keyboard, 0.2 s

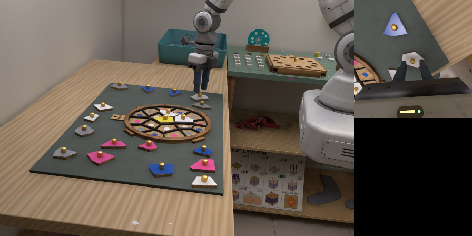R 108 396 1213, 0 100 0, 63 0 77, 32. Camera 447, 3 39 92, 100 -7 0

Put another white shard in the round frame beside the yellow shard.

> f11 s1
